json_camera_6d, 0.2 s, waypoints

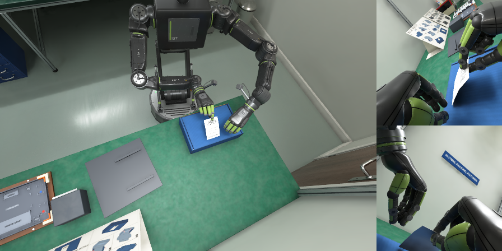R 119 -36 881, 24 94 22, 19 18 -97, 0, tips 15 42 124, 16 54 125, 6 44 66, -10 42 59, -21 41 53. L 204 6 891, -29 54 79, 64 -51 57, 4, tips 15 -37 125, 21 -56 126, 4 -57 126, -13 -57 122, -28 -59 109. Base. Camera 1740, 10 -38 -92
{"right": {"position": [0.119, -0.036, 0.881], "rotation": [0.951, -0.278, 0.134, 0.188, 0.176, -0.966], "gripper": 0.000, "thumb": [0.015, 0.042, 0.124], "index": [0.016, 0.054, 0.125], "middle": [0.006, 0.044, 0.066], "ring": [-0.010, 0.042, 0.059], "little": [-0.021, 0.041, 0.053]}, "left": {"position": [0.204, 0.006, 0.891], "rotation": [-0.711, -0.675, 0.198, 0.642, -0.508, 0.574], "gripper": 0.004, "thumb": [0.015, -0.037, 0.125], "index": [0.021, -0.056, 0.126], "middle": [0.004, -0.057, 0.126], "ring": [-0.013, -0.057, 0.122], "little": [-0.028, -0.059, 0.109]}, "base": [0.000, 0.000, 0.000]}

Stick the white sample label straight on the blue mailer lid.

{"right": {"position": [0.112, -0.036, 0.912], "rotation": [0.947, -0.300, 0.117, 0.177, 0.183, -0.967], "gripper": 0.000, "thumb": [0.016, 0.045, 0.123], "index": [0.017, 0.051, 0.124], "middle": [0.006, 0.044, 0.066], "ring": [-0.010, 0.041, 0.059], "little": [-0.021, 0.041, 0.054]}, "left": {"position": [0.204, 0.005, 0.891], "rotation": [-0.716, -0.670, 0.194, 0.637, -0.515, 0.573], "gripper": 0.004, "thumb": [0.015, -0.037, 0.125], "index": [0.021, -0.056, 0.126], "middle": [0.004, -0.056, 0.126], "ring": [-0.013, -0.058, 0.122], "little": [-0.028, -0.059, 0.109]}, "base": [0.000, 0.001, 0.000]}
